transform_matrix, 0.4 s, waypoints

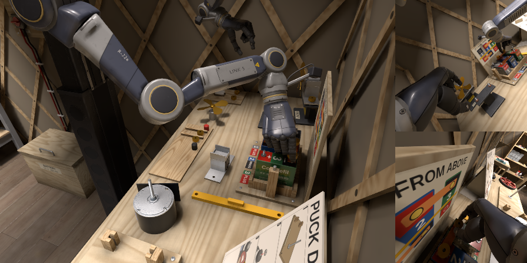R 589 -65 133, 29 4 -95, 17 -99 1, 10, tips 16 30 124, 16 64 125, 7 45 63, -10 43 56, -22 42 51. L 364 346 260, 48 -21 -85, -78 35 -52, 31, tips 15 -15 125, 15 -78 125, 6 -43 74, -10 -41 66, -22 -39 59. Base. Camera 579 -625 574, -34 75 -57, 92 38 -5
right matrix: 0.940 0.170 0.295 0.589 0.164 -0.985 0.044 -0.065 0.298 0.007 -0.955 0.133; gripper: 0.010; thumb: 0.016 0.030 0.124; index: 0.016 0.064 0.125; middle: 0.007 0.045 0.063; ring: -0.010 0.043 0.056; little: -0.022 0.042 0.051
left matrix: -0.404 -0.780 0.478 0.364 -0.915 0.345 -0.209 0.346 -0.002 -0.522 -0.853 0.260; gripper: 0.031; thumb: 0.015 -0.015 0.125; index: 0.015 -0.078 0.125; middle: 0.006 -0.043 0.074; ring: -0.010 -0.041 0.066; little: -0.022 -0.039 0.059
base: 0.000 0.000 0.000

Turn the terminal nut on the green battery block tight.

right matrix: 0.947 -0.082 0.310 0.589 -0.076 -0.997 -0.033 -0.064 0.311 0.007 -0.950 0.133; gripper: 0.000; thumb: 0.016 0.040 0.121; index: 0.017 0.052 0.122
left matrix: -0.404 -0.780 0.478 0.364 -0.915 0.346 -0.209 0.346 -0.002 -0.522 -0.853 0.260; gripper: 0.030; middle: 0.006 -0.044 0.074; ring: -0.010 -0.041 0.065; little: -0.021 -0.039 0.059
